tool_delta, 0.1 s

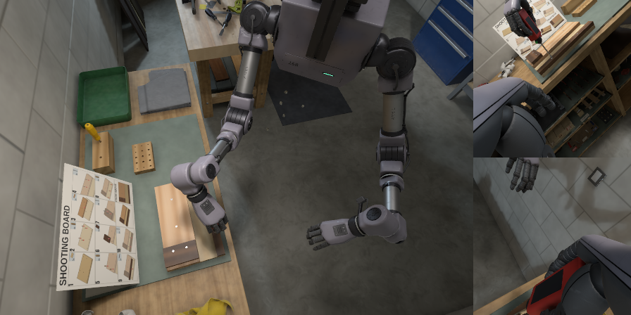R -50 906 267, 1 100 -5, 70 -4 -71, 36, tips 9 20 124, 23 70 125, 5 72 126, -13 73 122, -32 65 110. L 336 947 228, 0 100 0, 100 0 7, 88, tips 15 5 124, 25 -98 126, 5 -98 125, -15 -99 122, -38 -94 107. Base. Camera 1109, 2 87 49, 100 -2 0

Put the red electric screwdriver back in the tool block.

R497495475500500503485t508538487i498480494m500487496r500496499l501500500 L500500500500500500501t501499500i500501500m500500500r500500500l499497499 B500500500
